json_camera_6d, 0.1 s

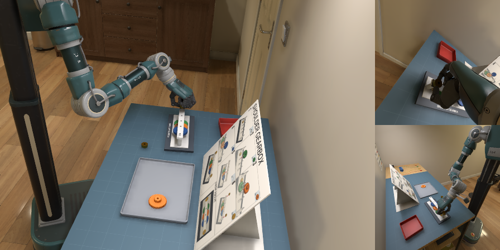R -22 -68 1404, -7 82 56, 98 16 -11, 8, tips 18 30 106, 18 63 108, 7 43 66, -10 40 59, -21 40 54. Base. Camera 801, 7 -82 -57
{"arm": {"position": [-0.022, -0.068, 1.404], "rotation": [0.179, -0.543, 0.820, 0.981, 0.159, -0.109], "gripper": 0.008, "thumb": [0.018, 0.030, 0.106], "index": [0.018, 0.063, 0.108], "middle": [0.007, 0.043, 0.066], "ring": [-0.010, 0.040, 0.059], "little": [-0.021, 0.040, 0.054]}, "base": [0.000, 0.000, 0.000]}

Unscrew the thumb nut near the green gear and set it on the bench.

{"arm": {"position": [-0.020, -0.068, 1.405], "rotation": [-0.344, -0.551, 0.760, 0.936, -0.138, 0.323], "gripper": 0.000, "thumb": [0.018, 0.036, 0.103], "index": [0.020, 0.053, 0.103], "middle": [0.007, 0.043, 0.064], "ring": [-0.010, 0.041, 0.057], "little": [-0.021, 0.041, 0.052]}, "base": [0.000, 0.000, 0.000]}
